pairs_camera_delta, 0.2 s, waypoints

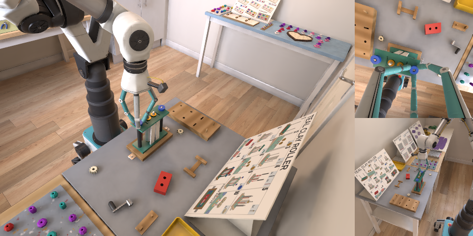R -128 14 668, -9 71 69, -80 36 -47, 19, tips 0 -16 198, 14 8 199, -14 8 199. Base. Camera 637, 10 -72 -69

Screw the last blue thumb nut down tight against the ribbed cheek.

position x=+0 y=-1 z=-1 rotation rx=-0.2 ry=+0.1 rz=+0.0 grip=-1 thumb thumb_x=+0 thumb_y=-1 thumb_z=+0 index index_x=+1 index_y=+0 index_z=+1 middle middle_x=-1 middle_y=+0 middle_z=+1 | base forward=+0 left=+0 turn_left=+0.0
